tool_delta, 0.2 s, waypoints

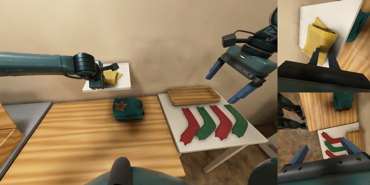R 278 219 289, -21 97 7, -14 -10 99, 108. L -183 299 449, -8 72 69, 8 69 -72, 28. Base. Head -8 40. Camera 1435, 0 64 76, 100 0 0

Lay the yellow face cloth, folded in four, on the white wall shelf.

L500497495500500500500 B500500500 E500501
